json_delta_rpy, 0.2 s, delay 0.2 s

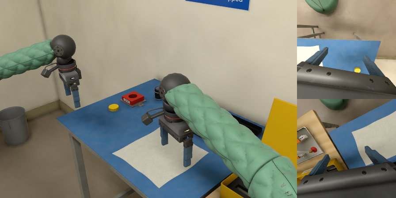R 638 56 163, 0 0 -100, 0 100 0, 110. L 465 517 189, 0 0 -100, 0 100 0, 110. Base. Camera 232 -553 739, 41 78 -48, 87 -49 -4

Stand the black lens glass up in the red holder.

{"right": {"position": {"x": 0.0, "y": 0.5, "z": -0.1}}, "left": {"position": {"x": -0.2, "y": 0.7, "z": -0.3}}, "base": {"forward": 8.4, "left": 47.0, "turn_left": -2.5}}
